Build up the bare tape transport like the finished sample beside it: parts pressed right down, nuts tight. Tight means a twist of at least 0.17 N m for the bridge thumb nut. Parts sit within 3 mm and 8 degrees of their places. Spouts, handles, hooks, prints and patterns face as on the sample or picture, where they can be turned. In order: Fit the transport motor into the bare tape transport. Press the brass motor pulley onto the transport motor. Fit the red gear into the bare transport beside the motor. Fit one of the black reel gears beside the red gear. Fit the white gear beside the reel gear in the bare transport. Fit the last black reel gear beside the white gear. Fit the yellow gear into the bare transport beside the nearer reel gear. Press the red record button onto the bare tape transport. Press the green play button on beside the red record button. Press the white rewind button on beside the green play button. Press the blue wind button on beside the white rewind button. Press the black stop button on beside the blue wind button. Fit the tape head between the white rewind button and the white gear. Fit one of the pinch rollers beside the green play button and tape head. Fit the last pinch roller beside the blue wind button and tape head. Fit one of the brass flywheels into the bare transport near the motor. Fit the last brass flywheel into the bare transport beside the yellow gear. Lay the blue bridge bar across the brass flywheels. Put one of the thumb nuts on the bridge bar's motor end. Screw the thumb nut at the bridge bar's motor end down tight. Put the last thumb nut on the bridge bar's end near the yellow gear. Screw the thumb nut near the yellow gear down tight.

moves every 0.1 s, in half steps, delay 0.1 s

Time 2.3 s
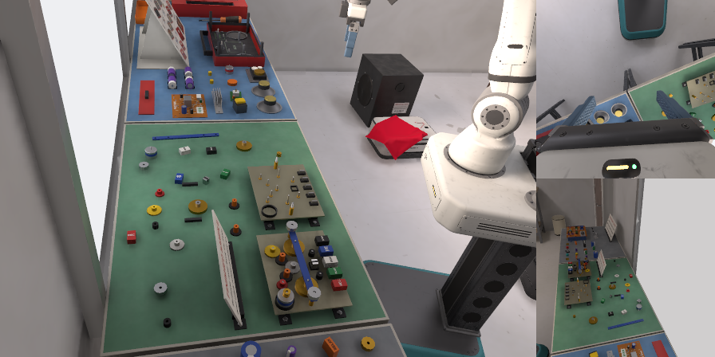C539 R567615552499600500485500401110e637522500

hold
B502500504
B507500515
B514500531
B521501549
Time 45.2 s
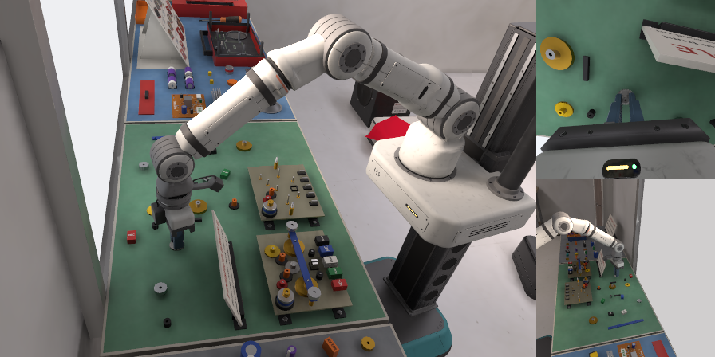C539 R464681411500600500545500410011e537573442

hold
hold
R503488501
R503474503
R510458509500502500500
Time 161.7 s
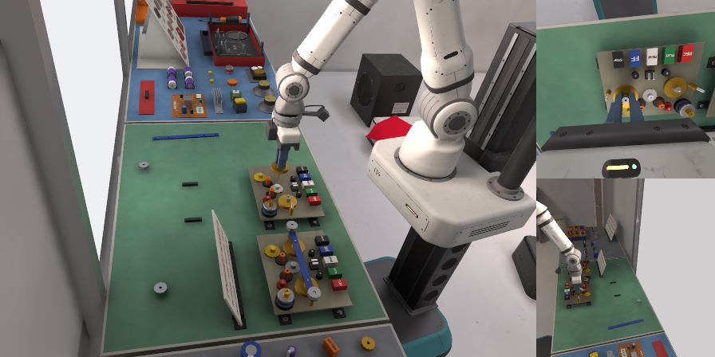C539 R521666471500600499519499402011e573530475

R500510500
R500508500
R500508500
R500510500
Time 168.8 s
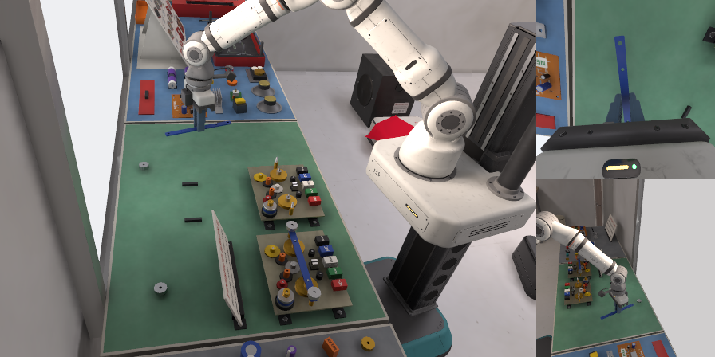C539 R467666506499600500552500414012e541557493

R580474432499452498500
R579488431499452498500
R577496431499452498500
R578500433499450498500
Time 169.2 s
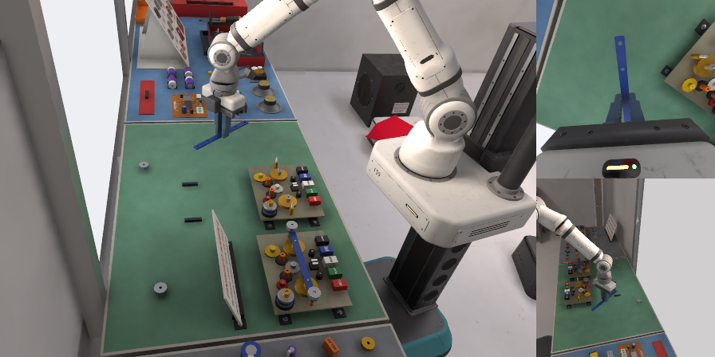C539 R484661491500600500579500438012e553543485

R580500432498450501500
R580500432498452501500
R578500433499452498500
R577500431499452498500
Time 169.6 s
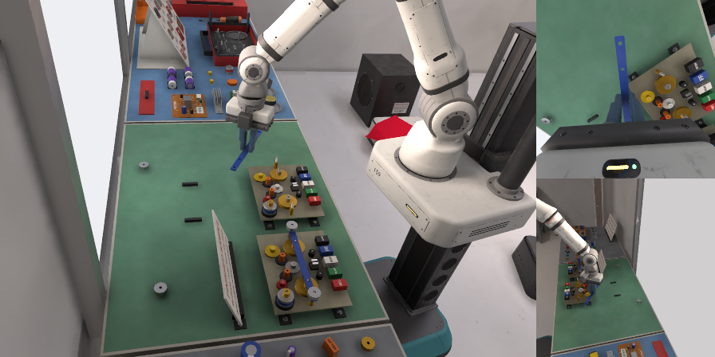C539 R501661477500600500596500472012e564535478

R576502434499452498500
R573506438500454500500
R560508448500462500500
R548510459499470498500
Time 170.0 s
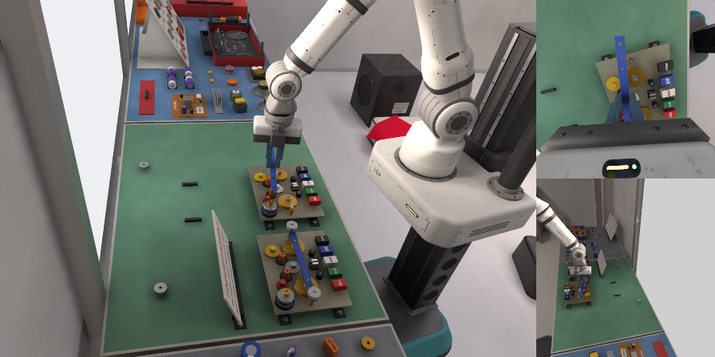C539 R517662463500600501600500507012e573530472

R530510474497480499500
R515510485498490501500
R506506493
R504504498
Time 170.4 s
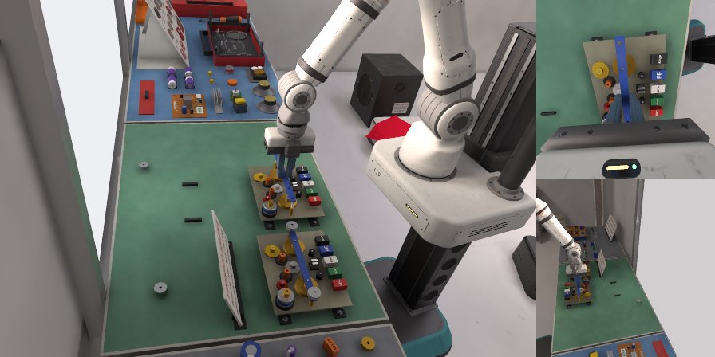C539 R523664457500600500598500519012e575529469

R500502500
hold
hold
hold
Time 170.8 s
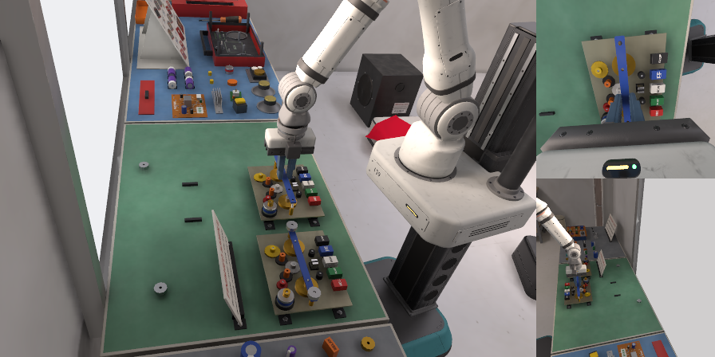C539 R523665457500600500598500519012e575529469

hold
R501502502
R501506502
R503508501
R502508499
R500508500
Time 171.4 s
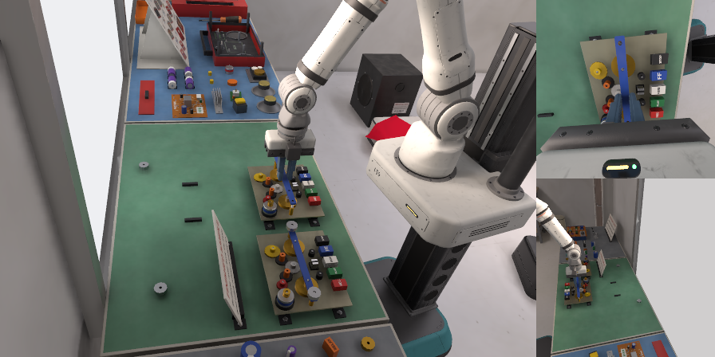C539 R523666458500600500598500519012e574530469

R500508500
R500510500
R500510500
R500508500
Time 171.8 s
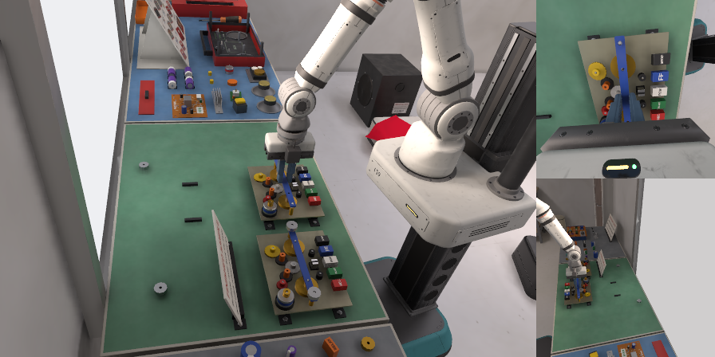C539 R523668458500600500598500519012e573531468

R500508500
R500508500
R500508500500498500510
R500504500500498500508
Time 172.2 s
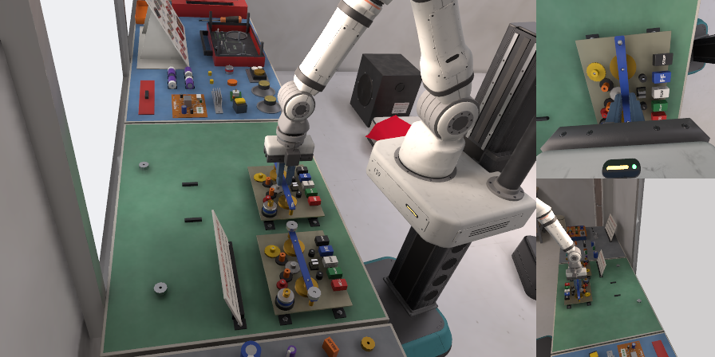C539 R523670458500600500598500519012e571532468

R500504500
hold
hold
hold
R500494500
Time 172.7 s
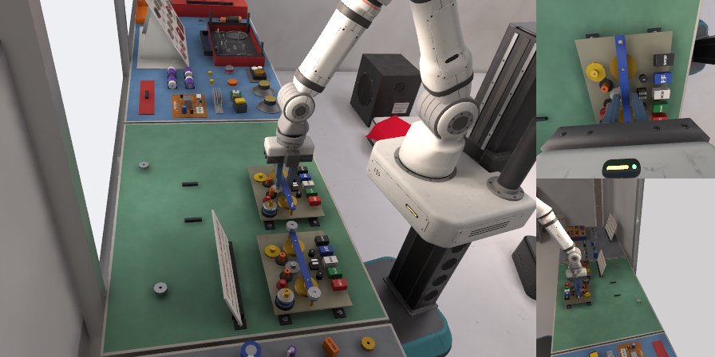C539 R523671458500600500598500520020e570532468

R500488500
R497480497
R492472491500500500517
R481464476
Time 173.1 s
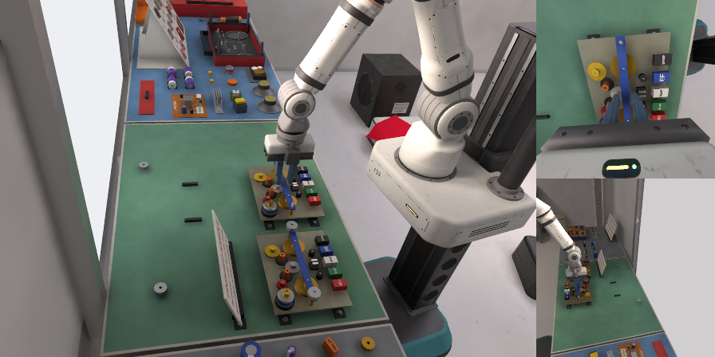C539 R523668457500600500598500520020e572531468

R469460459
R453458442
R440458428
R432462420
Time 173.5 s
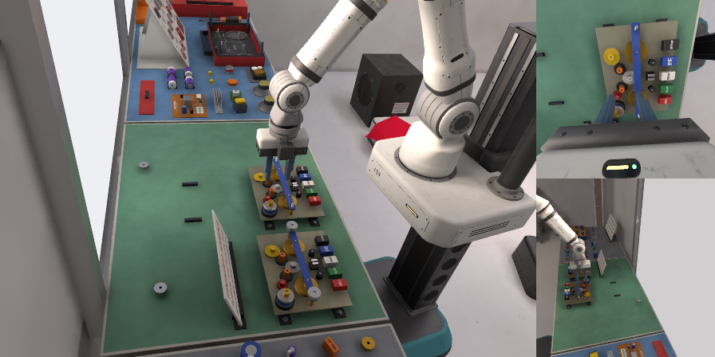C539 R516660449500600500598500520037e574530465

R431466417
R431470417
R433476416
R433488416500502500500
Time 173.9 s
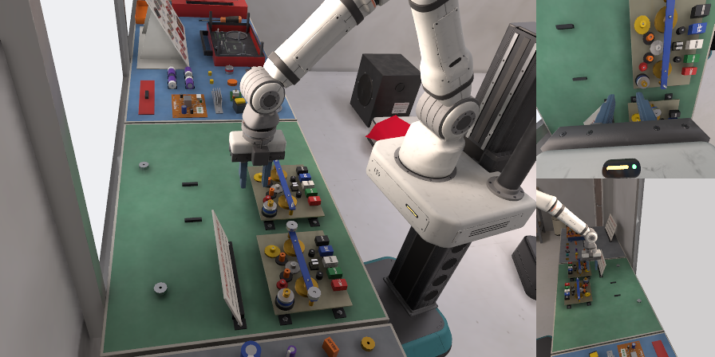C539 R502652431500600500598499520037e569535458

R431496417
R431500417
R431502417
R431512417
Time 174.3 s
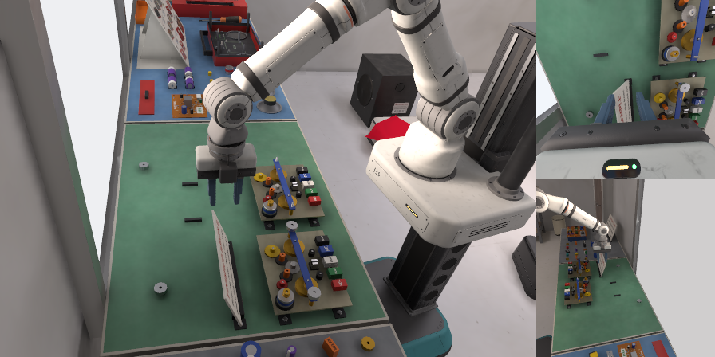C539 R487650412501600501598499519037e559545448

R431524417
R431540417
R434550420
R441560430
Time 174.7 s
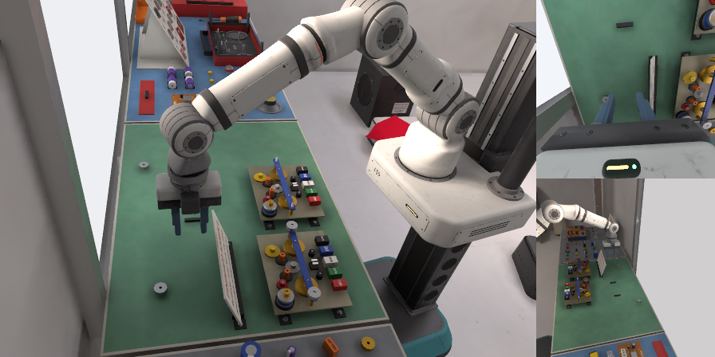C539 R472655394501600501598499519037e547563437

R453562442
R468558462
R482552479
R492538491
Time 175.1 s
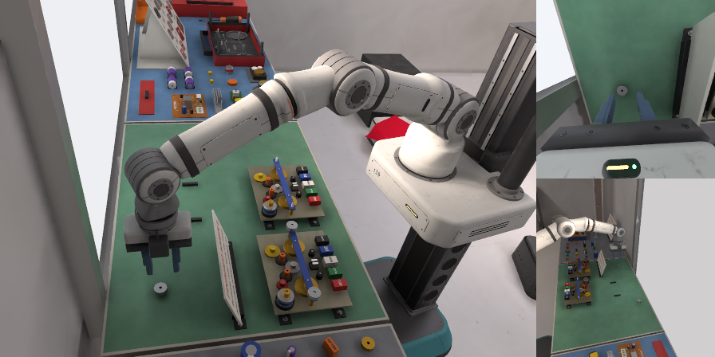C539 R462668381501600501598499519037e538586428

R497524497
R500512500
hold
hold
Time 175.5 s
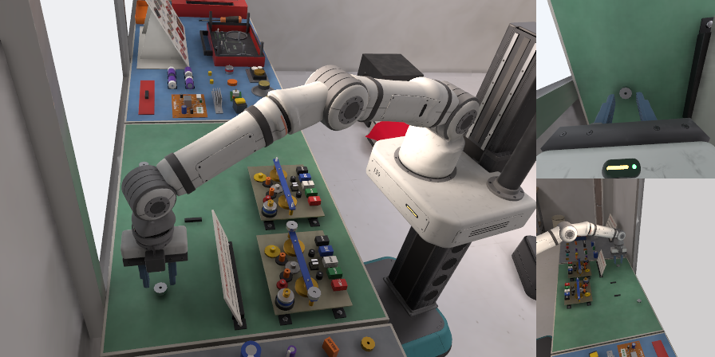C539 R461675380501600500598499519037e537591427

hold
hold
R500504500
R500510500
R500518500500498500500
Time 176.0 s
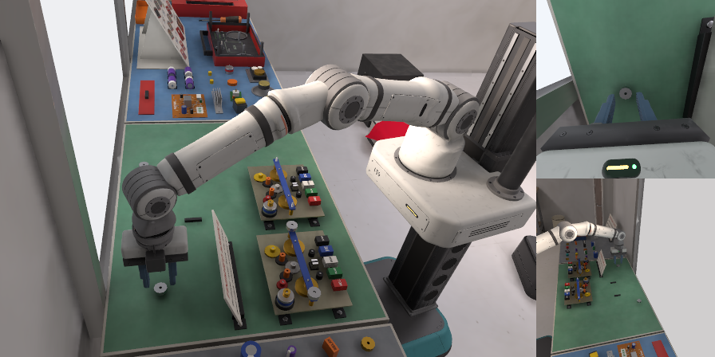C539 R461675380501600500598499519037e537591427

R501520502
R501520502
R501518502
R500514500
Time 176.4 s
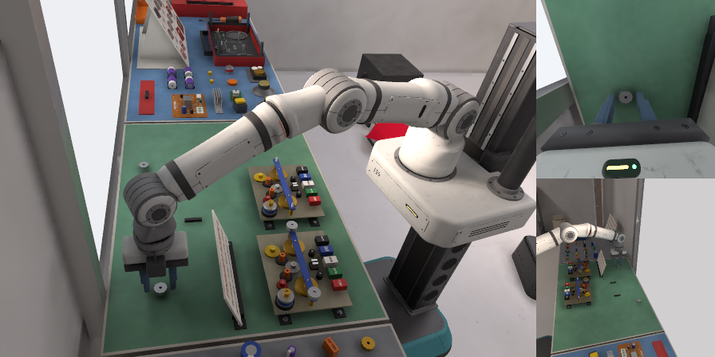C539 R461679380501600500598499520037e537593427

R500508500
hold
hold
R500500500500500500462
hold
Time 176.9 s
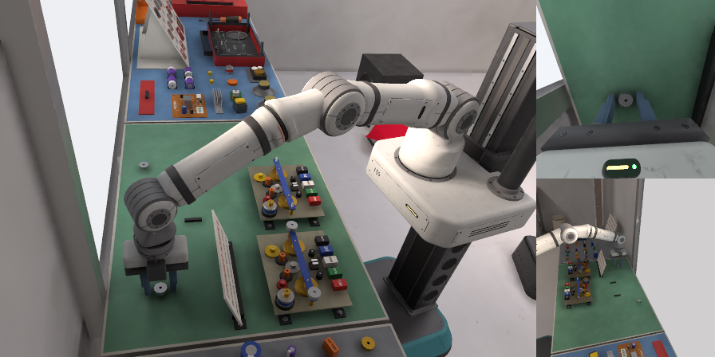C539 R461681380501600500598499520037e536594427

hold
hold
hold
hold
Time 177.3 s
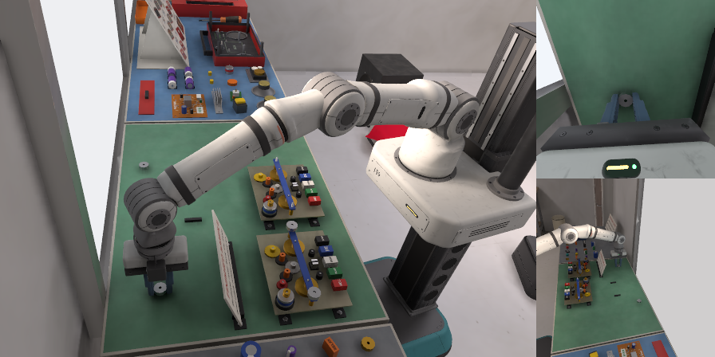C539 R461681380501600500598499520023e536594427

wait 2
R502486499
R503472501
R503454503
R510442509
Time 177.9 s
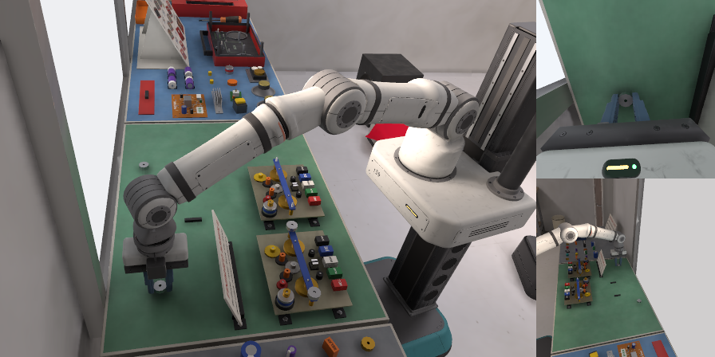C539 R461678380501600500598499520023e537592427

R524430520500496500500
R540422533500492500500
R558420549500490500500
R572426560500488500500
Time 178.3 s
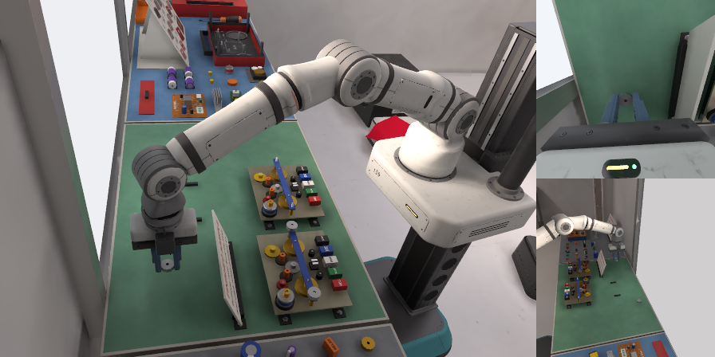C539 R466664384500600500597500523023e541576430

R581438565502488499500
R584454568501486497500
R584474568501486497500
R585490570502486499500
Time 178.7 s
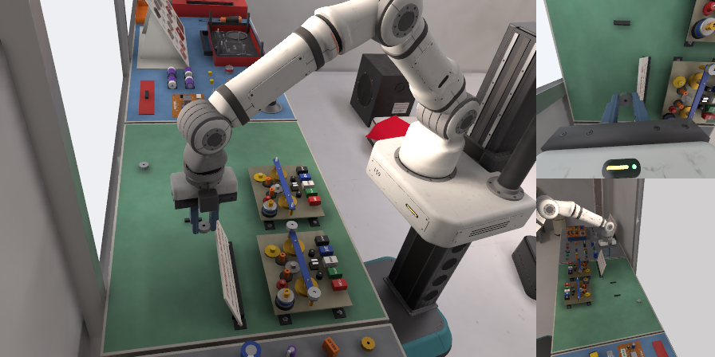C539 R482651398500600500595500532023e555552440

R585502570500486500500
R582508569500486500500
R582514569501486497500
R584522568501486497500
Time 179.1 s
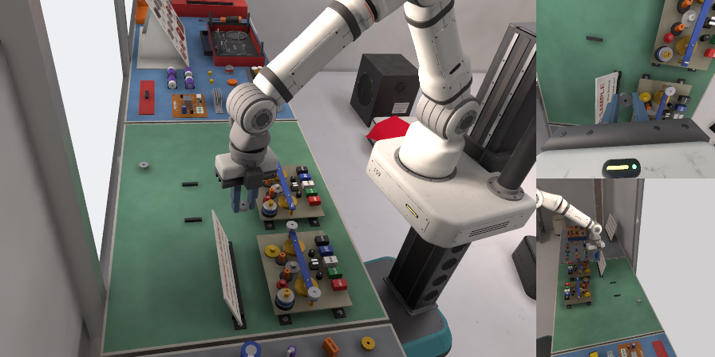C539 R500650413500600500591501542023e567538450

R583528566500486500500
R579528566500486500500
R569530557502488499500
R557530545502492499500
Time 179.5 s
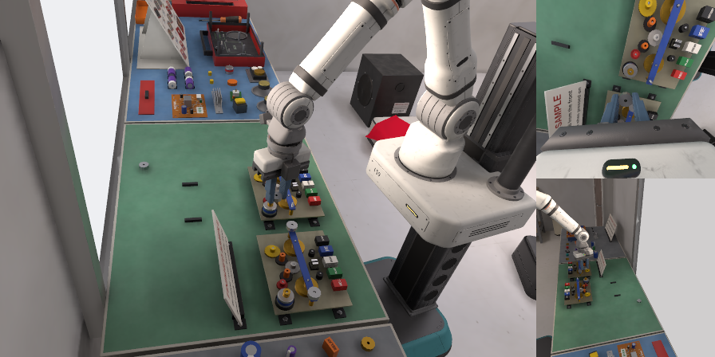C539 R518656428500600500586500551023e577531457

R537528530500494500500
R521524517
R508518508
R503512501
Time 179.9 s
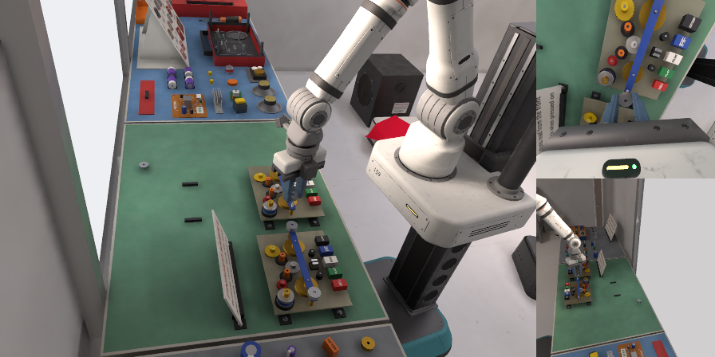C539 R527662435500600500583500555023e578529459

hold
hold
hold
R500500500
R501504502
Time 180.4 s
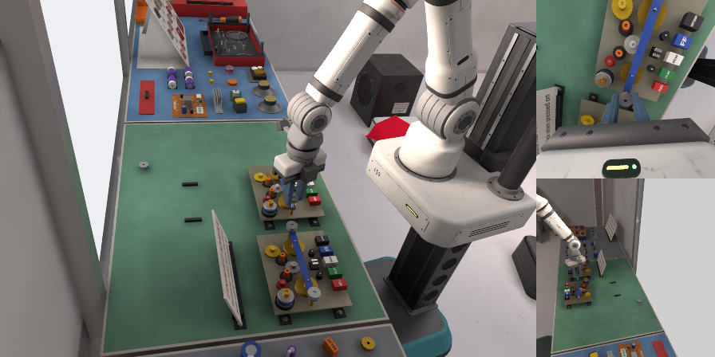C539 R527664435500600500583500555023e577530459

R501508502
R501508502
R500508500
R500508500
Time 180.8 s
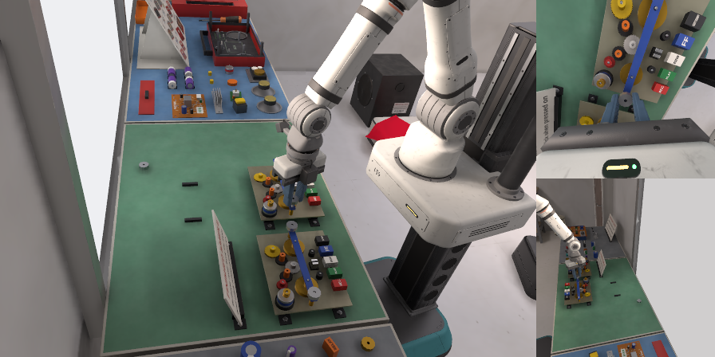C539 R528665436500600500583500555023e576530458

R500510500
R500510500
R500510500
R499508498
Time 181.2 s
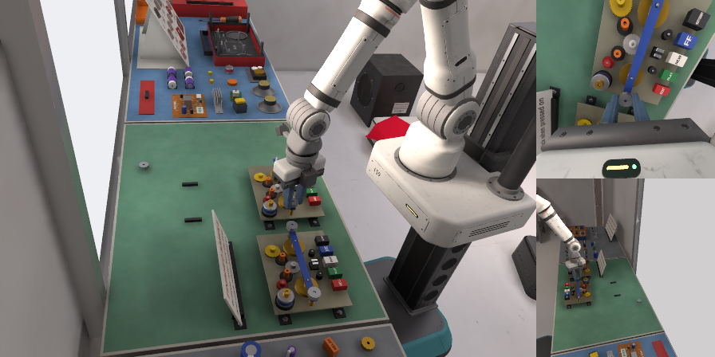C539 R528667436500600500583500555023e575531457

R499510498
hold
R499500498
hold
hold
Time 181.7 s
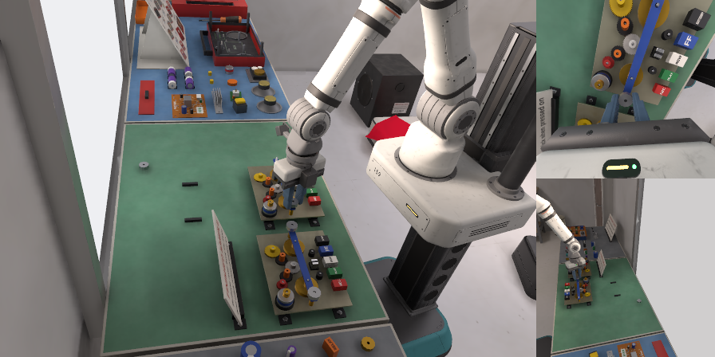C539 R528667436500600500583500555023e575531457

hold
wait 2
R499500498500542500500
R499502498500584500500
R499502498500602500500
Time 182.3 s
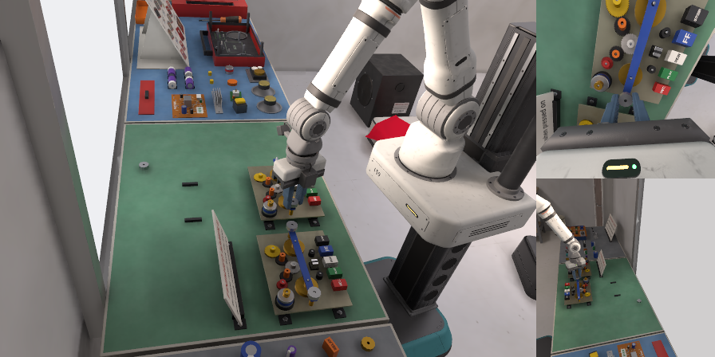C539 R528667436500600500589500545023e575531457

R499502498500604500500
R499502498502604499500
R499502498502604499500
R499502498501602502500
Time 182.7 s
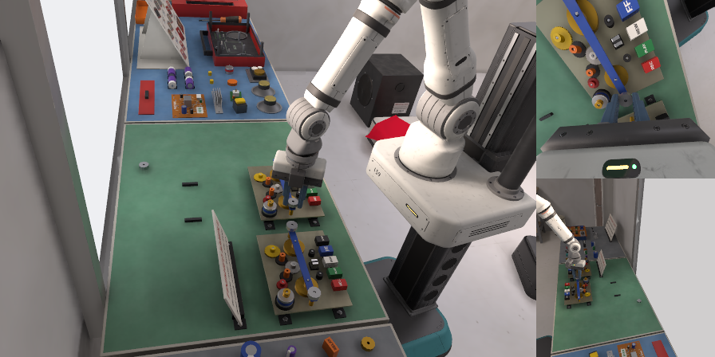C539 R528667436500600500596500471023e575531458

R499502498501604502500
R499502498500604500500
R499502498500604500500
R499502498503604501500
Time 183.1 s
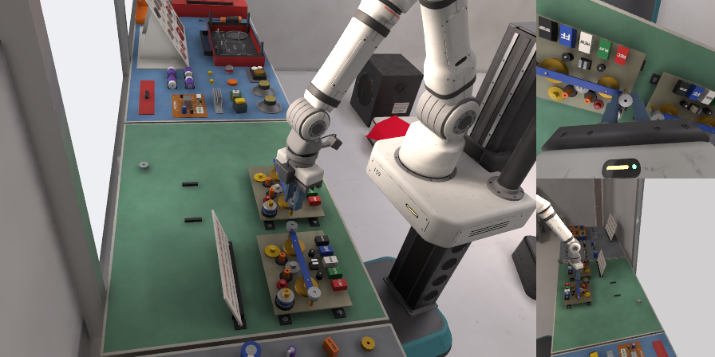C539 R528668436500600499549499413023e575531458

R499502498502604499500
R499502498500604500500
R499502498501604502500
R499502498501602502500
